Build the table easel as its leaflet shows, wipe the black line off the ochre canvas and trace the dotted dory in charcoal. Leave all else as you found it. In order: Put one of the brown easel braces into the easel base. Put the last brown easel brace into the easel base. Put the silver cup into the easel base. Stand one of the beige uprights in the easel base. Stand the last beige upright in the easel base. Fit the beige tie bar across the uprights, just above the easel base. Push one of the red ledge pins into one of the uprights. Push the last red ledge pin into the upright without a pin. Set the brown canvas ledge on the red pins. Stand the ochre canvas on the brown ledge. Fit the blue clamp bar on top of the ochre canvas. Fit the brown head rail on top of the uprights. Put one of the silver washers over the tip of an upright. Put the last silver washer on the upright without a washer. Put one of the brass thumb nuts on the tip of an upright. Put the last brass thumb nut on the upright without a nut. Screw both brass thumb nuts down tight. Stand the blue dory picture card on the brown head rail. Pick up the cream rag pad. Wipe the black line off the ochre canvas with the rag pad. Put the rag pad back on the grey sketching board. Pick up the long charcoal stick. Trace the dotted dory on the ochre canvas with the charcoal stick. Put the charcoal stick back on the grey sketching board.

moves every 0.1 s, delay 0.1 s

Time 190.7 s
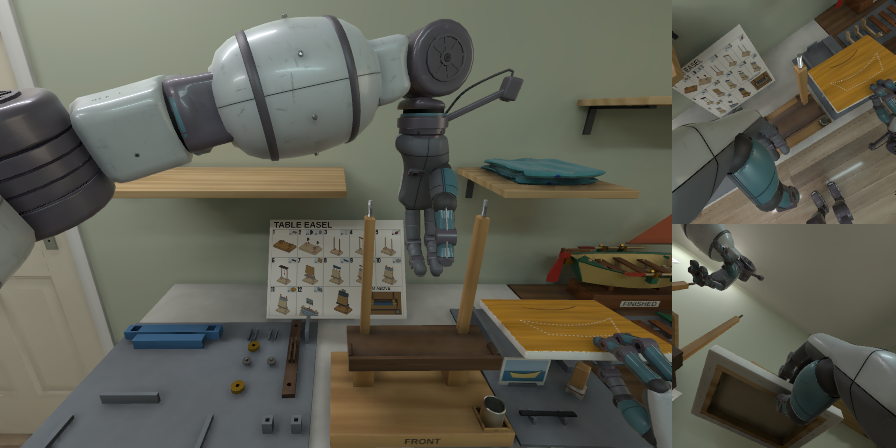C520 R615598350501489599500401489012t522545651i533577654m509578654e671570223 L534545344501575434501434425049t521478654i533409655m509409655e427510321 E500520

R485494448518500500500 L498486494493500500500t500491500i500506500m500505500e502486495
R481493450517500500500 Lt500497499i500504499m500503499e501495498
R476491453517499500500 Lt501487497i500510498m500510497
R472490454517499500500 Lt500498500i500501500m500501500
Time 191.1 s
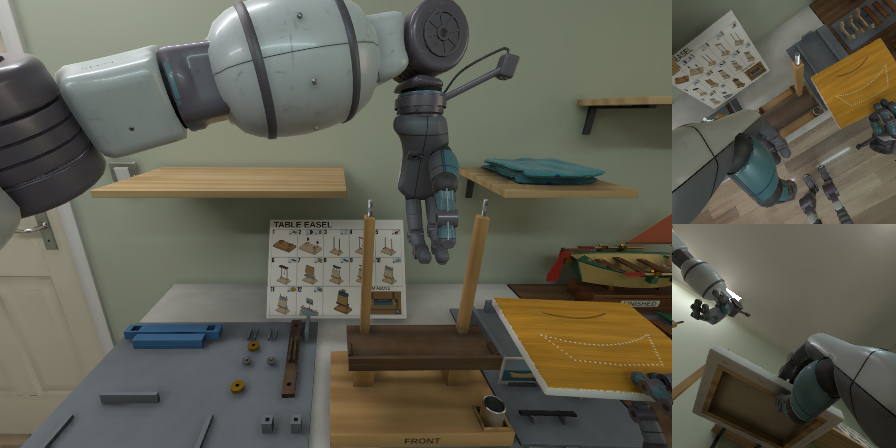C520 R608594329501467594500406467012t522545651i533577654m510578654e671572221 L533541342501571429501429429034t521470653i533416654m509416654e428506319 E500520

R467489457516499500500 L500500500t501493499i500503500m500502500
R464489460515499500500 Lt500504501i500496501m500496501
R459488465514499500500e494522507
R457488468514500499500e493525508
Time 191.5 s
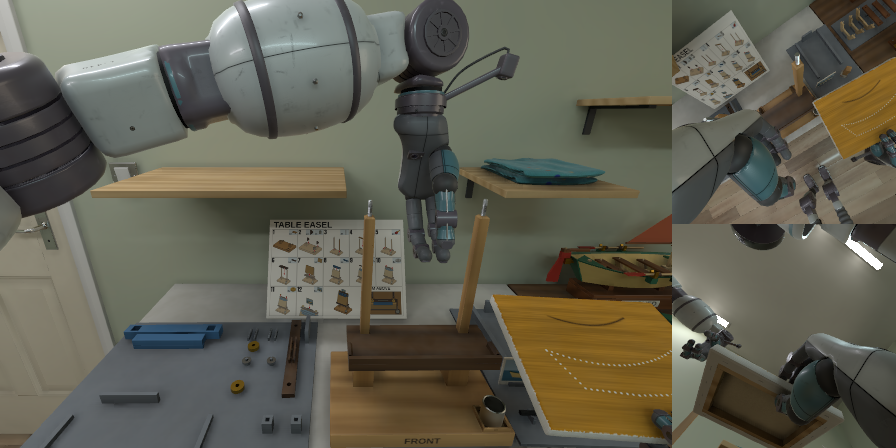C520 R594589312500450586501414450012t522545651i533577654m510578654e669579222 L533541342501571429501429429032t522467653i533416655m509415654e428506319 E500520

R454487471513499499500e490529510
R452488473512499499500e488533510
R449489478511499500500e485538512
R447492483510499500500e481543515
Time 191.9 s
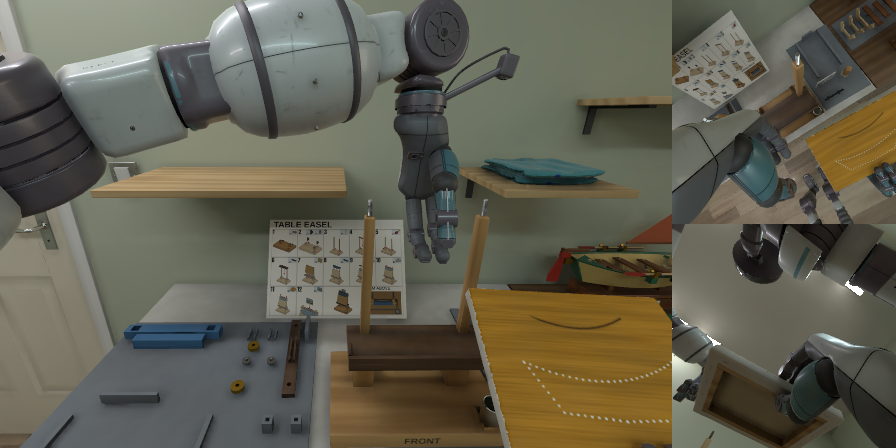C520 R574584300500437578501422437012t522545651i533577654m510578654e665592225 L533541342501571429501429429034t522469653i533415655m509415654e428506319 E500520

R445494490509499499500
R443496496507499499500
R444498503506499499500
R447500508504499499500
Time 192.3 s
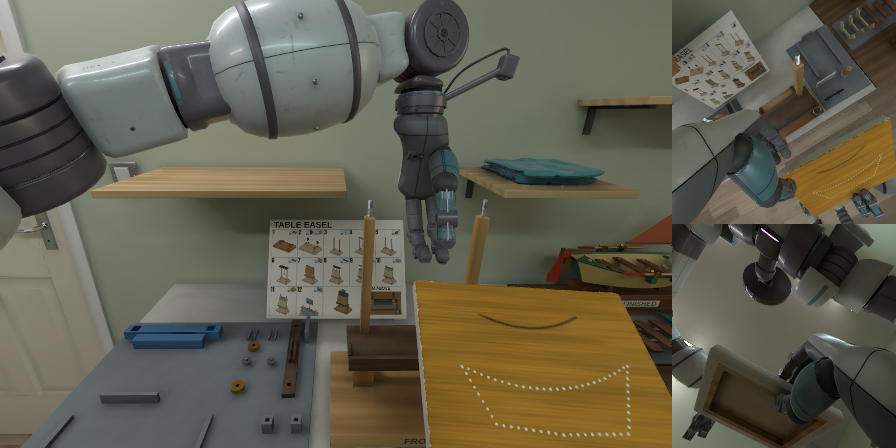C520 R552582297501430571501429430012t522545651i533577654m510578654e653612233 L533541342501571429501429429034t522469653i533415655m509415654e428506319 E500520

R457501510
R468502509501499499500e478522518
R482501506t504515495m499490495
R493500503501499499500
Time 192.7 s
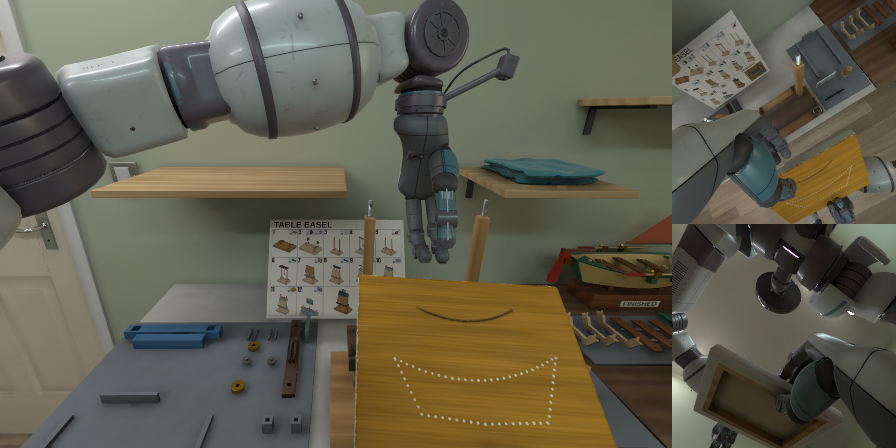C520 R539583300500428570501430428012t523545651i533577654m510578654e644623240 L533541342501571429501429429034t522469653i533415655m509415654e428506319 E500520

hold
hold
hold
hold
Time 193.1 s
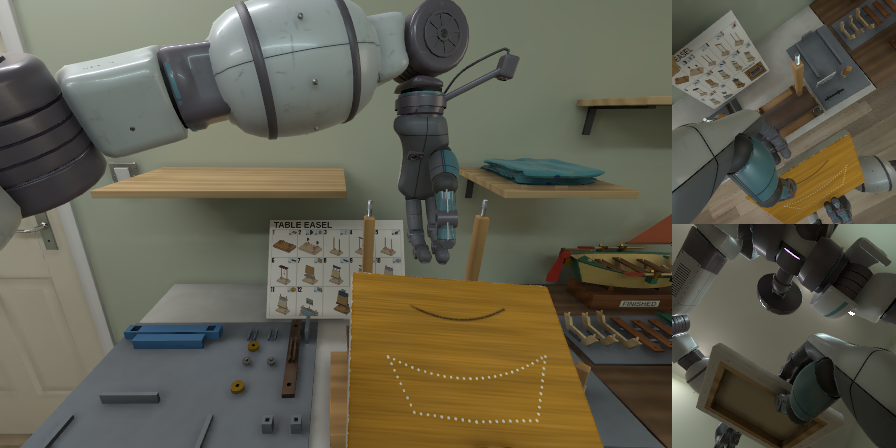C520 R538583301499428570501430428012t523545651i533577654m509577653e644623240 L533541342501571429501429429034t522469653i533415655m509415654e428506319 E500520

hold
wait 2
L503509500496500502500e508499501
L507518500491501504500e517496501
L509524500489501505500e522504505
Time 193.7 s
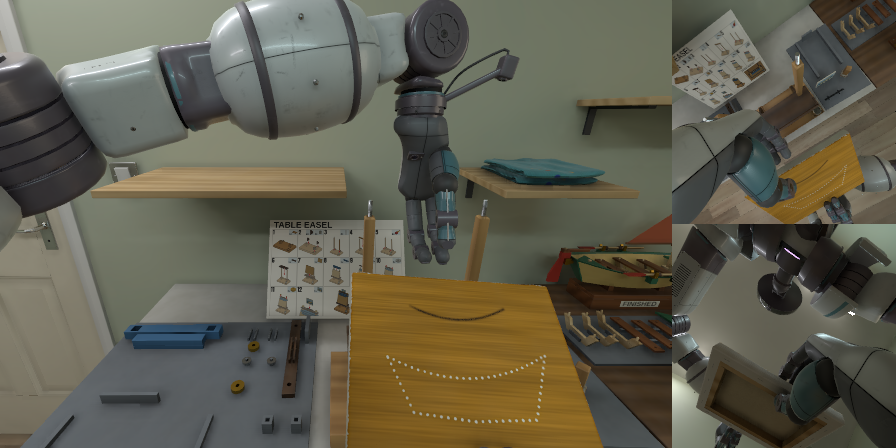C520 R538583301499428570501430428012t523545651i533577654m509577653e644623240 L534543342500568427502427432034t522469653i533415655m509415654e431506320 E500520

L509523499489501505500e519511506
R500500500 L505519495
L501513490497500501500
L498508487
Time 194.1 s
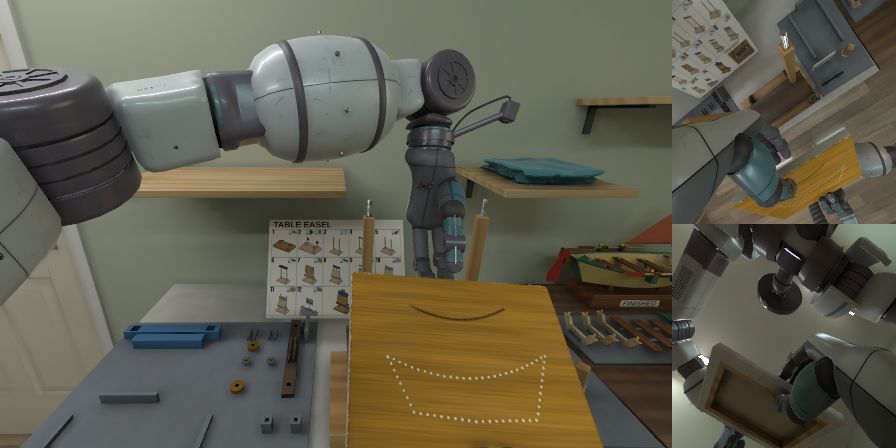C520 R538583301499428570501430428012t523545651i533577654m509577653e643622239 L537551340496558419505419442034t522469653i533415655m509414654e435509321 E500520

L498507488
L500504493
hold
L501501500
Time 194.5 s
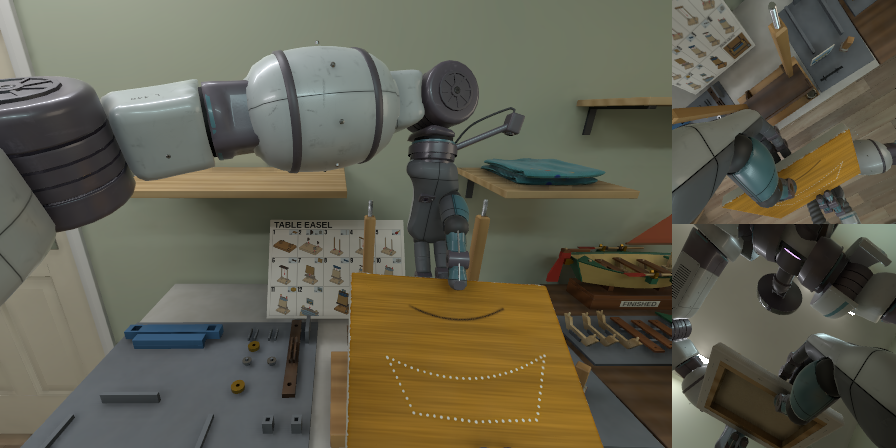C520 R538583301499428570501430428012t523545651i533577654m509577653e644622240 L536554336496558419505419442034t522469653i533415655m509414654e434510322 E500520

Lt500498500i500502500m500501500
Lt500495500i500505500m500504500
hold
Lt500496500i500505500m500504500
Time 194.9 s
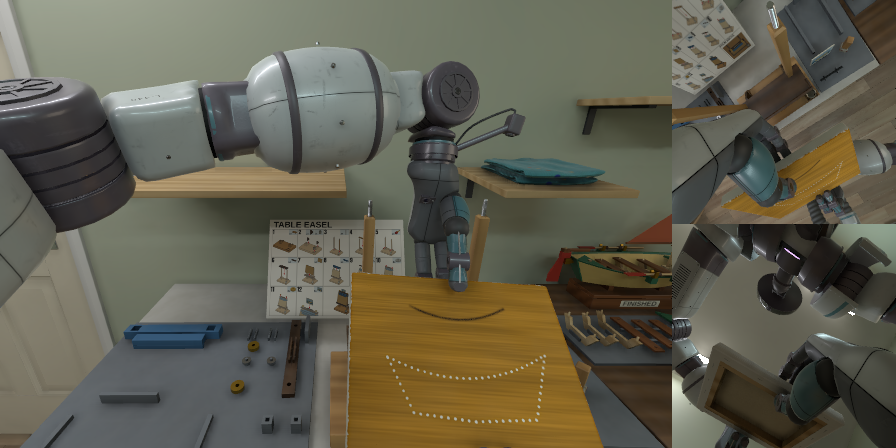C520 R538583301499428570501430428012t523545651i533577654m509577653e644622240 L537554336496558419505419442029t522466653i533418655m509417654e434511322 E500520

Rt502515495 Lt500497500i500505500m500504500
Lt499497500i500505500m500504500
Lt499497500i500505500m500504500
Lt500496500i500506500m500504500
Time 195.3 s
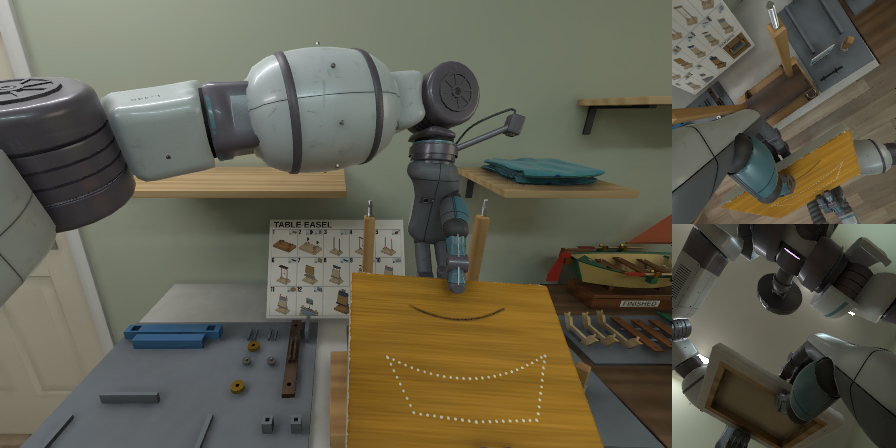C520 R538583301499428570501430428012t523545651i533577654m509577653e644622240 L536554336496558419505419442020t522462653i533423655m509421654e434511322 E500520

Lt500496500i500506500m500504500
Lt500501500i500500499m500504500
Lm500504500
Li500499499m500504500
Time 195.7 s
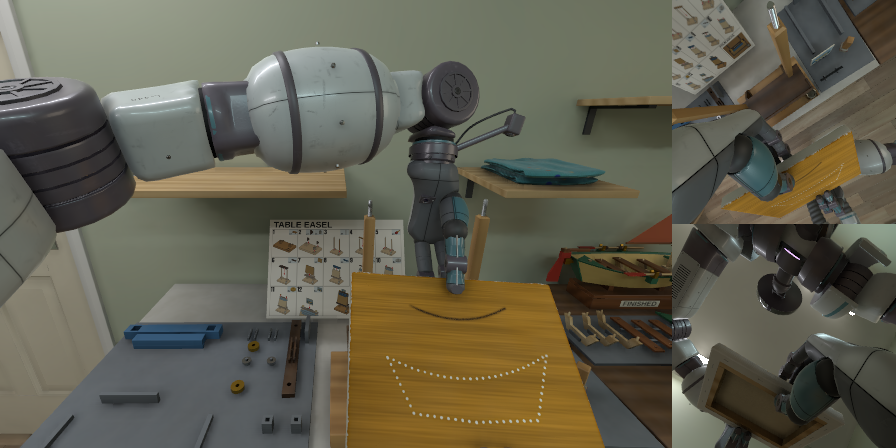C520 R538583301499428570501430428012t523545651i533577654m509577653e644622240 L536554336496558419505419442016t521462654i534426655m509426654e434511322 E500520

Lt501487497i499508499m500503499
Lt502476493i498513497m499507496
Lt503467488i497517495m499511494
Lt503470489m499512494
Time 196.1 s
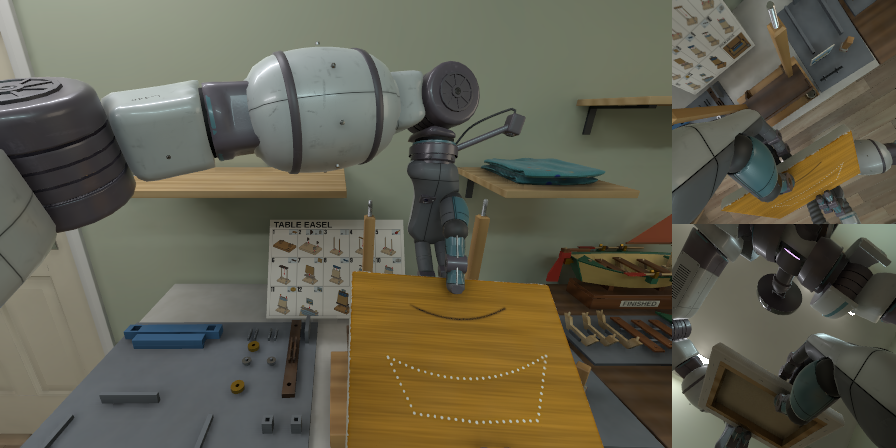C520 R538583301499428570501430428012t523545651i533577654m509577653e644622240 L537554336496558419505419442012t521459653i533427655m509427654e434511322 E500520

Lt504470489m499513494
Li498517494
hold
R500500500t501511497i499493498m499493497
Rt500504499i500498499m500497499
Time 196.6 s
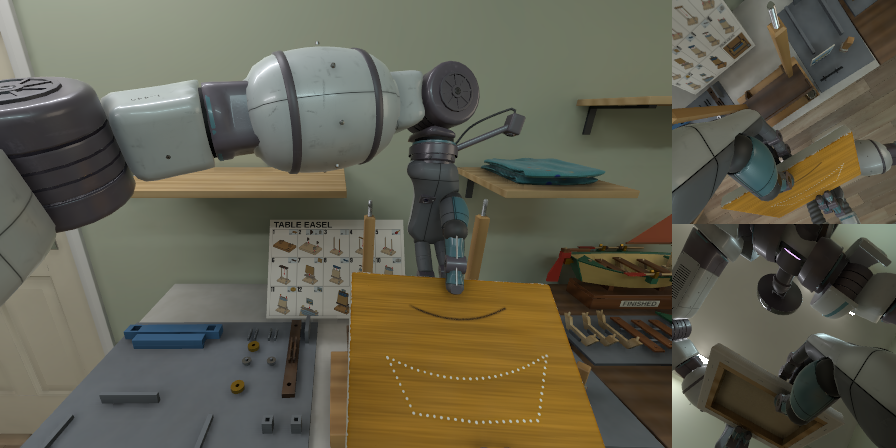C520 R538583301499428570501430428012t523545651i533577654m509577653e644622240 L537554336496558419505419442012t521459653i534428655m508427654e434510322 E500520

Rt501500500i500501500m500501500
R500500500500500500500t501500500
Rt501499500i500501500
Rt500499500i500501500m500500499
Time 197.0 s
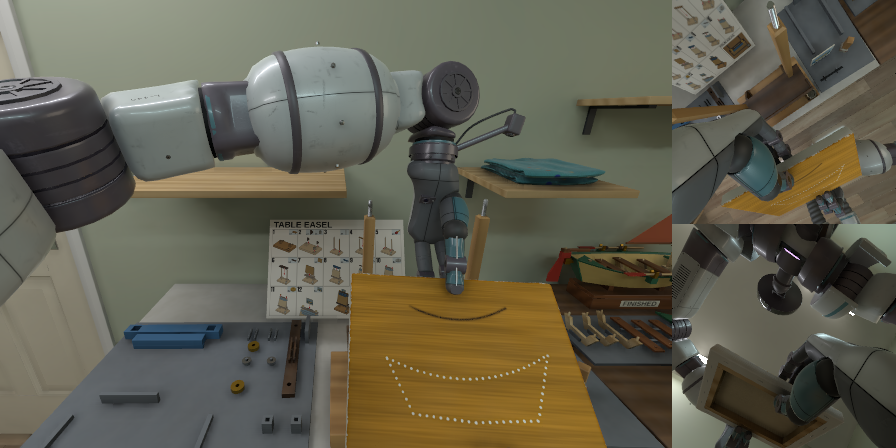C520 R538583301499428570501430428016t523543652i533579654m509579653e644622240 L537554336496558419505419442012t521459653i534428655m508427654e434511322 E500520

Rt500497500i500503500m500503500
Rt499492500i500505500m500507500
Rt499489501i500505500m500507501
Rt499490501m500504501
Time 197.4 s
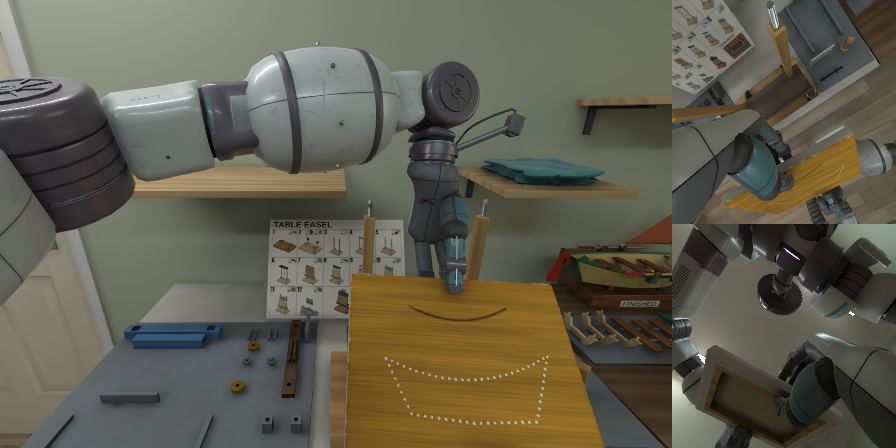C520 R538583301499428570501430428028t522536652i533583654m509584653e644622240 L537554336496558419505419442012t521460653i534429655m508427654e434511322 E500520

R500501499t499495501
R500506494
R500511489
R500516484
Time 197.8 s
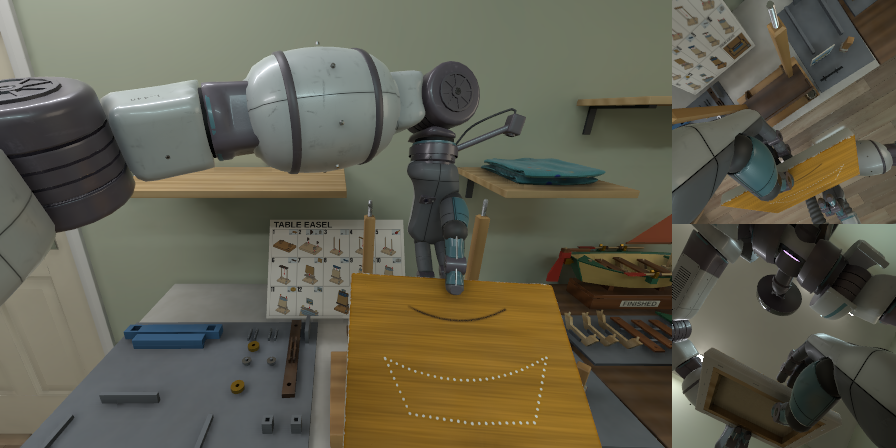C520 R538585298499428570501430428034t522531653i533585654m509586654e644623238 L536554336496558419505419442012t521460653i534429655m508427654e434510322 E500520

R500519482
R500517483
R500513487
R500507493
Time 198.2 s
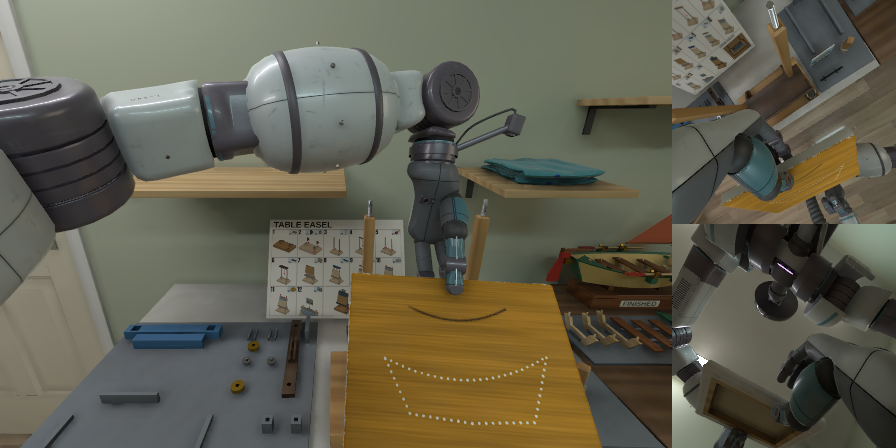C520 R538592292499428570501430428034t522531653i533585654m509586654e643625234 L536554336496558419505419442012t521460653i534429655m508427654e434510322 E500520

hold
R500500500
hold
R502501501500501500500 L500499501500500500500
R509504508499504499500 L501496506505500500500t505470489i496517493m500512494
R517509516497508498500 L502494512510500500500
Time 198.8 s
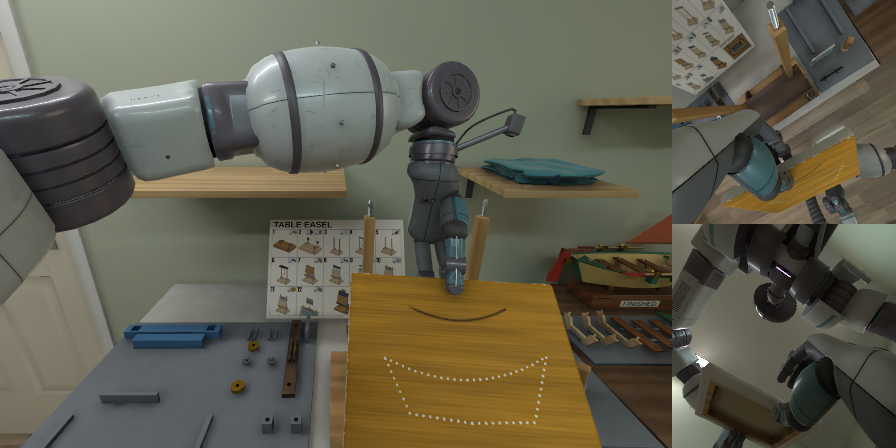C520 R539593292500428570500430428034t522531653i533585654m509586654e644624234 L537554337496559419505419441012t521460653i534429655m508427654e434510321 E500520

R527514524495513498500 L503491516515501499500
R533517529494517497500 L503491518517501498500
R536518532494518497500 L503489519518500498500e496479491
R536518534493518497500 L502490519518500499500
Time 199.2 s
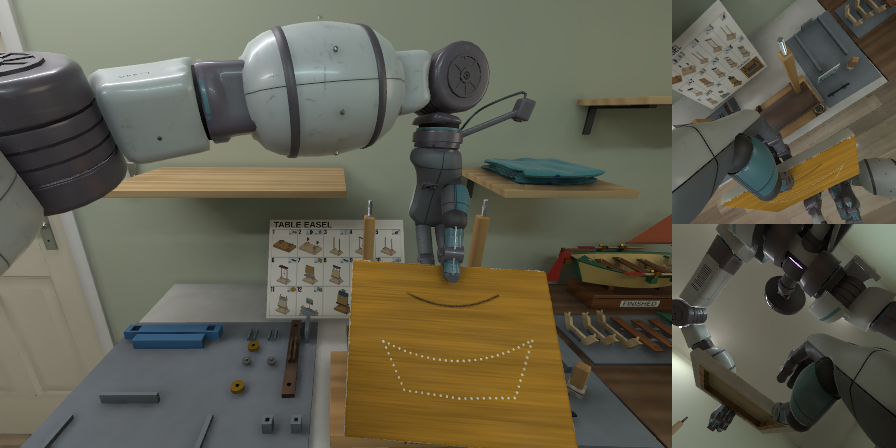C520 R551599302510433573484426434034t522531653i533585654m509586654e648620231 L538552344496575434503434425012t521460653i534429655m510427654e433503319 E500520

R537519534493518497500e507491498 L503490519518500499500
R537519534493519497500 L503491519518500498500
R537519535493519497500 L503491519519500498500
R536519534492518497500 L502491519519500498500
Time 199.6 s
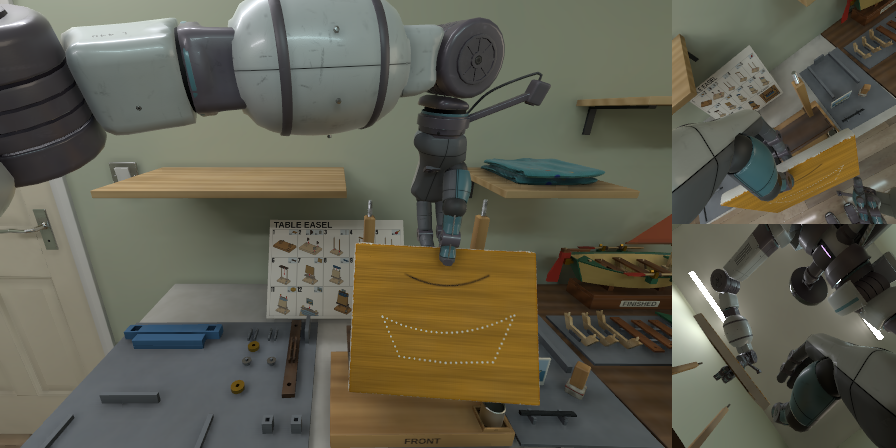C520 R567607317527438574465422447034t522531653i533585654m509586654e650618231 L539548353498589455502455411012t521460653i534429655m510427654e431497316 E500520

R536518533491518497500 L502492518518500498500
R536517533490518497500 L502493518517500498500
R534516532489517497500 L502500518514500499500e498493496
R533514531489516497500 L502507519510500499500e499497498
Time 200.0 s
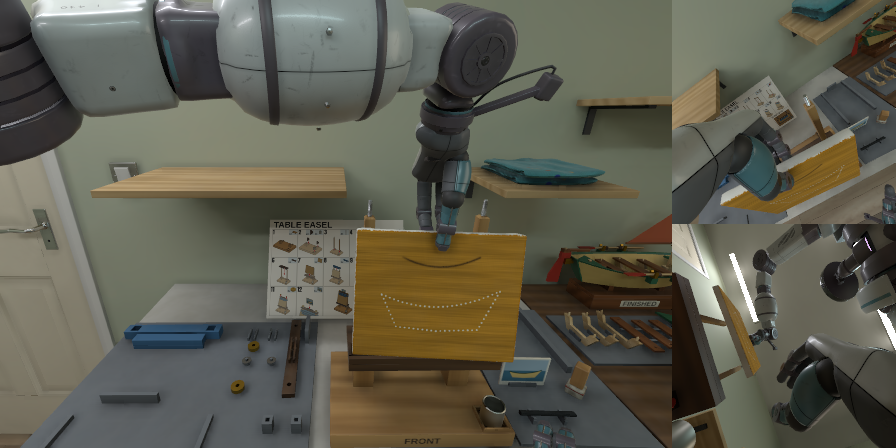C520 R582614330542445572450420467034t522531653i533585654m509586654e651617230 L540546362500598479501479402012t521460653i534429655m510427654e429493314 E500520

R532513529487514497500 L501512517506500500500
R531510527486513498500e508489500 L500513514
R528508525484512498500 L500509508
R526506523484512498500
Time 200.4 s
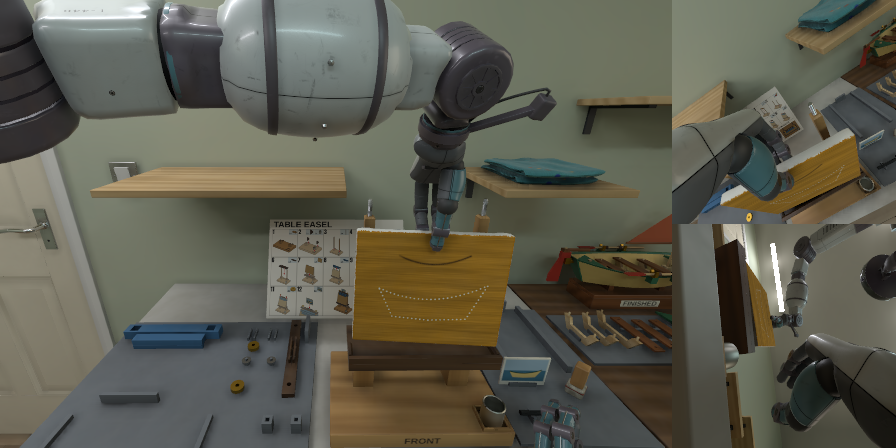C520 R596619342554455571443418492034t522531653i533585654m509586654e653613230 L540551369500599486501486401012t521460653i534429655m510427654e430494314 E500520

R524504520483510499500
R522502517482509499500
R520500515481508500500 Lt506470489
R518499514481507500500
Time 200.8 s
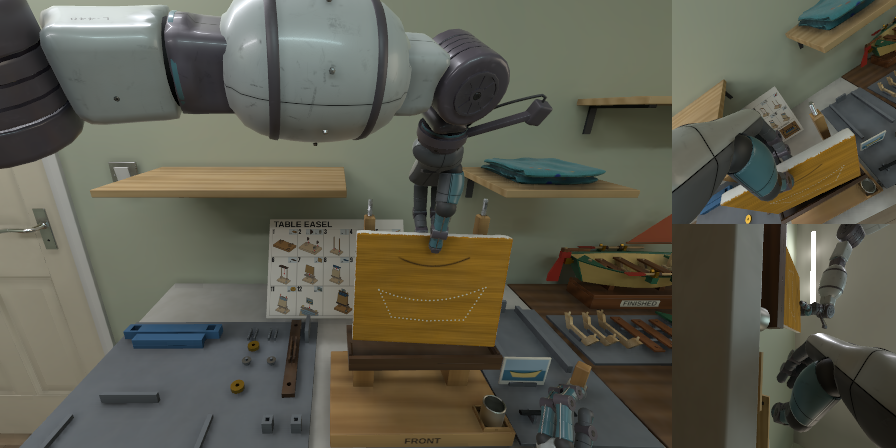C520 R606621350564470571441422520034t522531653i533585654m509586654e657606228 L540551369500599486501486401012t521460653i534429655m510427654e430494314 E500520

R516497513481505501500
R514496510481504501500
R512494508481504502500
R510493507480503502500e513468499
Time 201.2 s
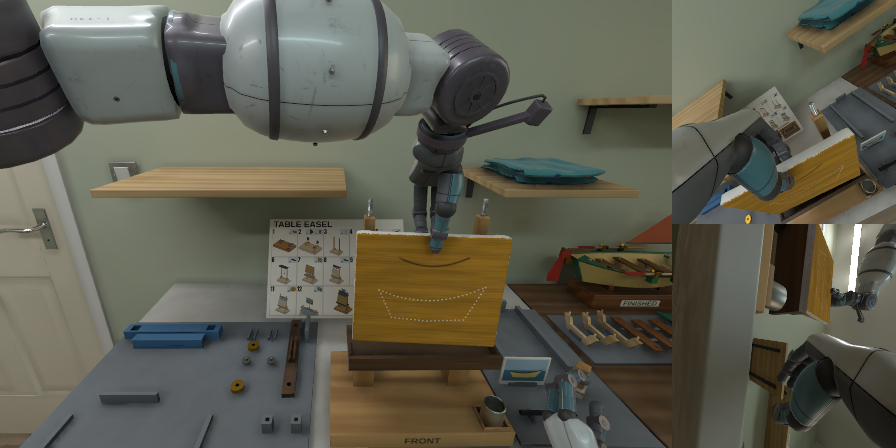C520 R614621355570490570445430545034t522531653i533585654m509586654e663597226 L540551369500599486501486401012t521460653i534429655m510427654e430494314 E500520

R509492506480502502500
R509491505481502503500
R507491504481502504500
R506490503481502504500
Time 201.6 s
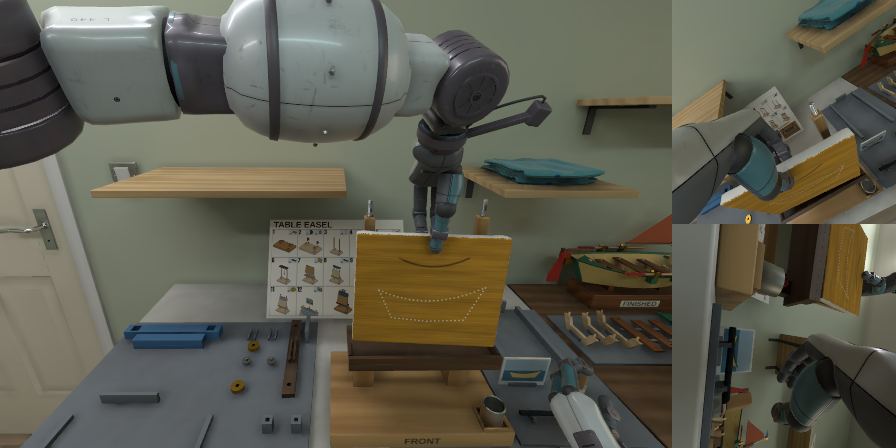C520 R618619358573511567449443565034t522531653i533585654m509586654e667584226 L540551369500599486501486401012t521460653i534429655m510427654e430495314 E500520

R506490503481501504500
R506490503482501504500
R504494502488500502500
R501498500
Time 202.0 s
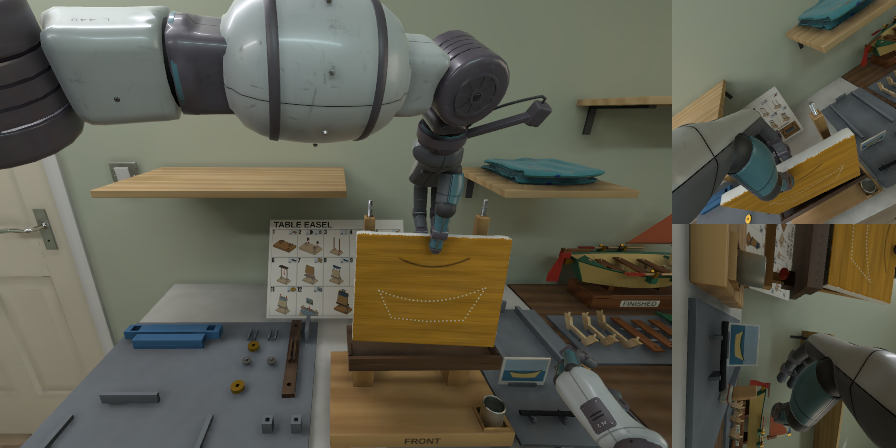C520 R620616359574531560453459578034t522531653i533585654m509586654e670574226 L540551369500599486501486401012t521460653i534429655m510427654e430495314 E500520

hold
hold
R503496502493501502500
R506491503485501503500
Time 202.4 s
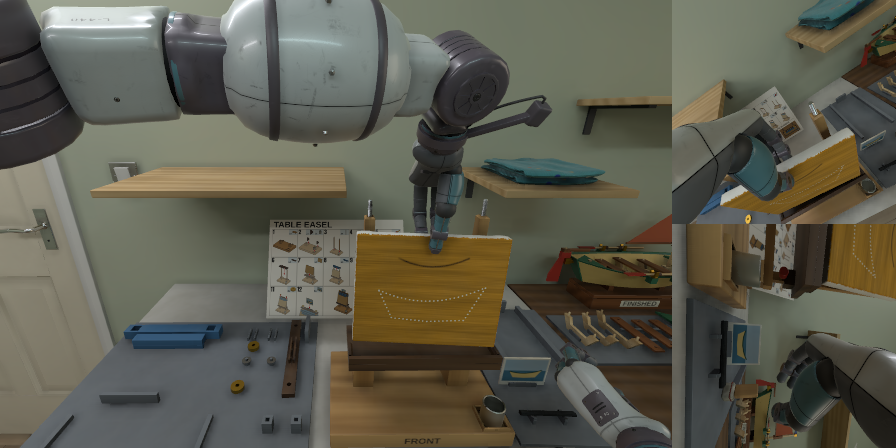C520 R620616359573533560453461579034t521531653i533585654m509586654e670573226 L540551369500599486501486401012t521460653i534429655m510427654e430495314 E500520

R507487504481501504500
R506486503481500505500
R506485502481499506500
R507482502482498507500
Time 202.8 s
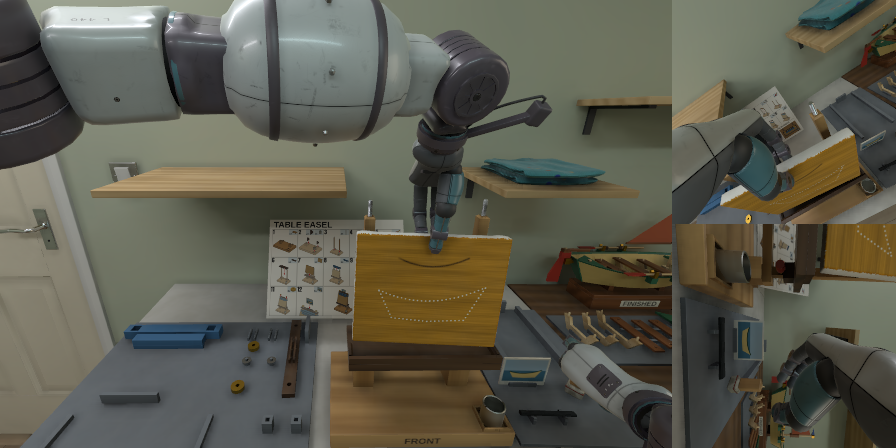C520 R623612360572551548455481587034t521531653i533585654m509586654e671566226 L540551369500599486501486401012t521460653i534429655m510427654e430495314 E500520

R507481502482498507500
R506478502482497508500
R506476500483496509500
R507473500484495510500
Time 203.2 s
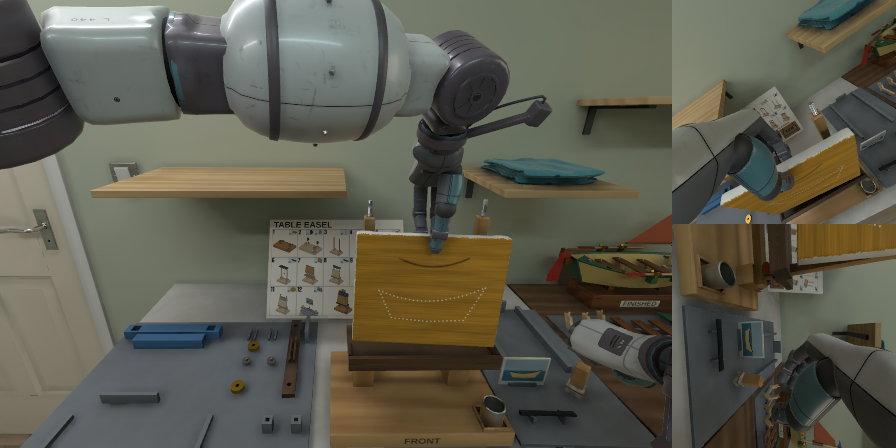C520 R626604360564568535453499588034t521531653i533585654m509586654e672560227 L540551369500599486501486401012t521460653i534429655m510427654e430495314 E500520

R506470499485494511500
R506468498486493512500 Lt507470488i497518492m498511495
R506466497487493513500
R505465497488492514500
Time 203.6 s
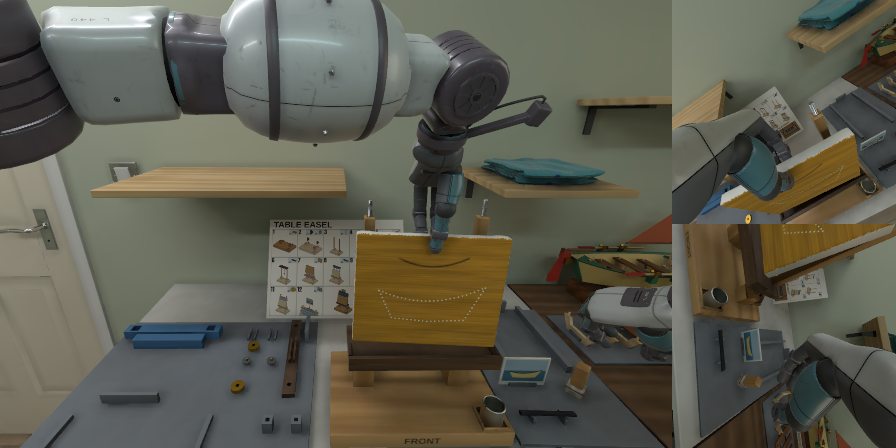C520 R628592359550583525444509582034t521531653i533585654m509586654e672557228 L540551369500599486501486401012t521460653i534429655m509427654e430495314 E500520

R505463496489492515500
R505461495491492515500e499497508
R504460495493491516500
R503460494494491516500
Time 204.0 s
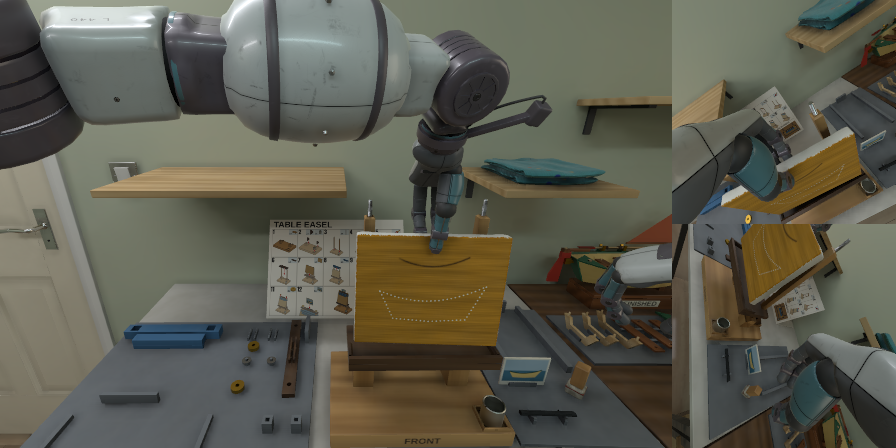C520 R629577357529594518433507574034t521531653i533585654m509586654e671556231 L540551369500599486501486401012t522460653i535429655m508427654e430495314 E500520

R503461494494491516500
R504461494495491516500
R504461494497491517500
R503462493497491517500
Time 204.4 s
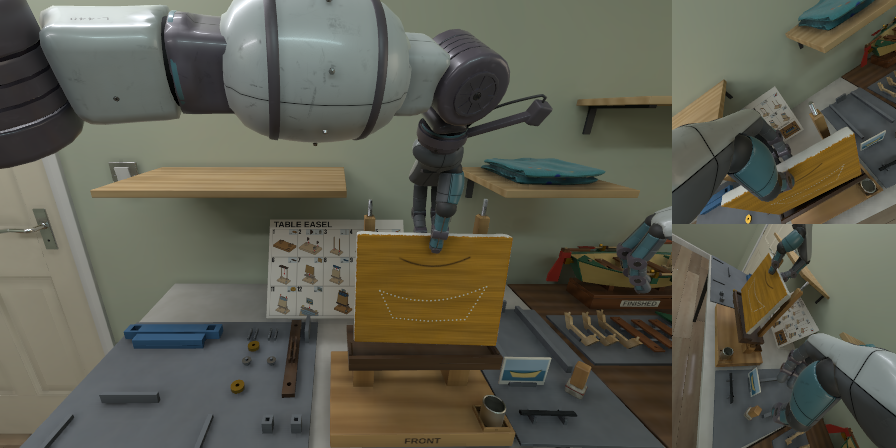C520 R629560354504599514423494563034t521531653i533585654m509586654e670558236 L540551369500599486501486401012t522460653i535429655m508427654e430494314 E500520

R502467493498492515500
R501473495498494512500
R501485498
R500496500499499502500
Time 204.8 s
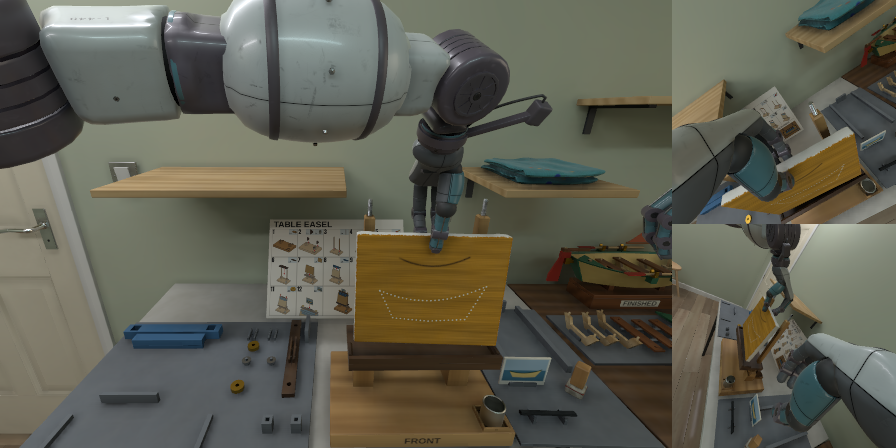C520 R629547352483598512419479555034t521531653i533585654m509586654e669559241 L540551369500599486501486401012t522460653i535429655m508427654e430494314 E500520

R500501500
hold
L500500500
L499503502498499500500
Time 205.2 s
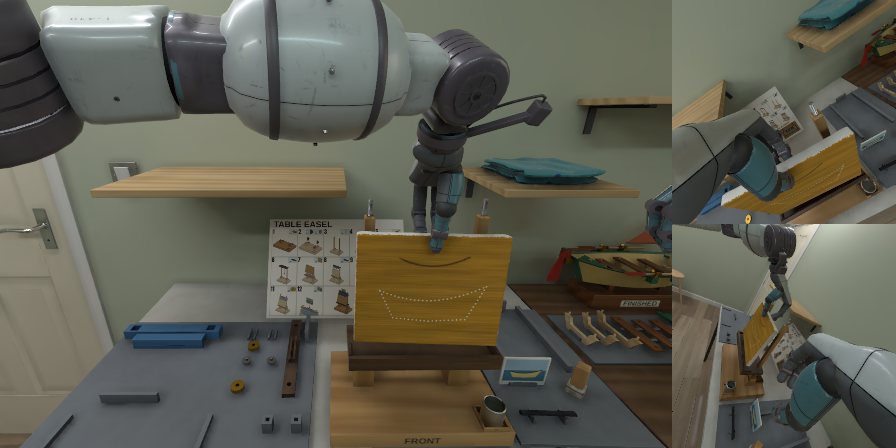C520 R629546351483598512419479555034t521531653i533585654m509586654e669559241 L540551369500599486501486401012t522460653i535429655m508427654e430495314 E500520

L499506504497498500500
L499508505496497499500
L499508506496497499500
L499508505497498500500
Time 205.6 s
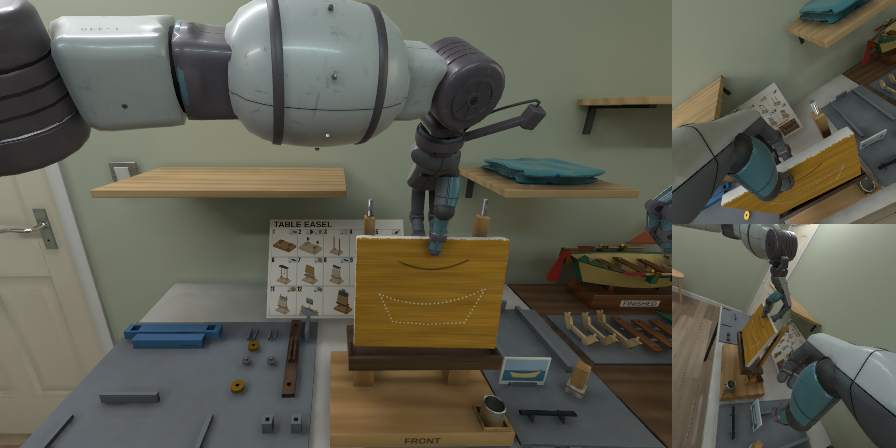C520 R629547351483598511419479555034t521531653i533585654m509586654e669559241 L540554370501598482504482402012t522460653i535429655m508427654e431497316 E500520

L500509504497499500500
L500509503497500500500
L499508504
L500506504498500500500
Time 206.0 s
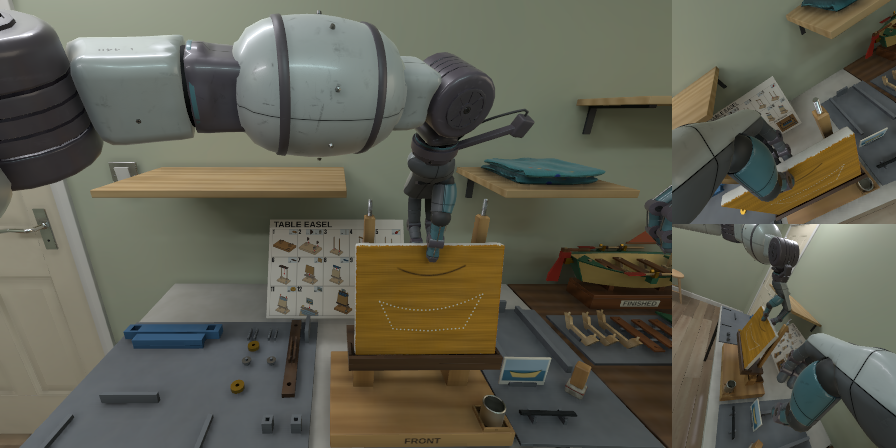C520 R629546351483598512419479555034t521531653i533585654m509586654e669559241 L540558372501597477505477403012t522460653i535429655m508427654e432500317 E500520

L500504504497500500500
L500503504
L500504504498500500500
Lt506471490i495519492
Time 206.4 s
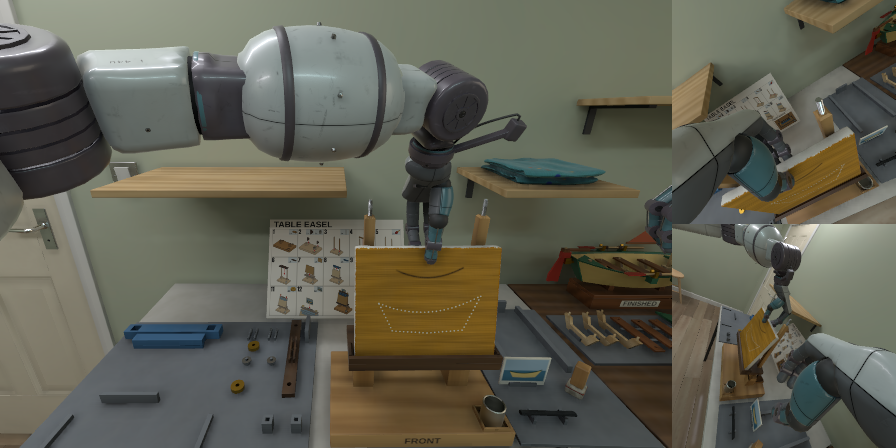C520 R629546351483598512419479555034t521531653i533585654m509586654e669559241 L540559374502597475505475403011t522460653i535429654m508427654e433502318 E500520

hold
hold
L500501500
L500500500t505477493i499514495m500508497
Lt502492498i500505498m500503499
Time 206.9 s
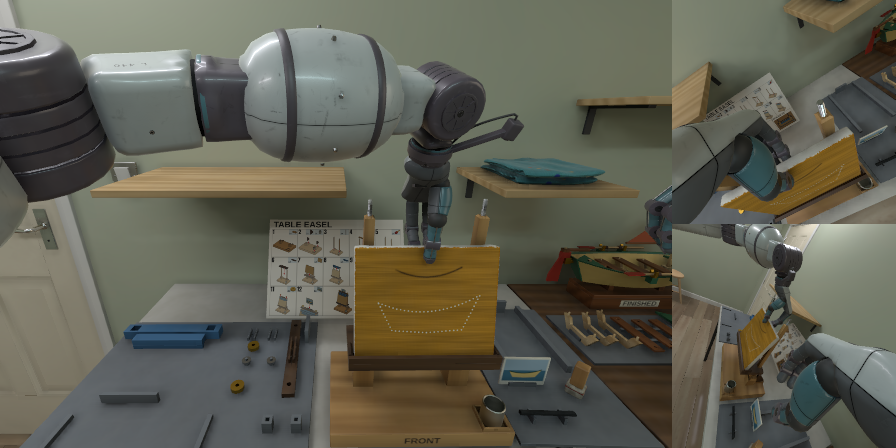C520 R629547351483598511419479555034t521531653i533585654m509586654e669559241 L540559374502596474505474404012t521460653i533429655m508427654e433502319 E500520

Lt500501500i500499500m500499500
hold
Li499499500m500499500
Lt500500499m500499500
Lt500502500i499497500m500497500
Lt500506500i500491500m500492500
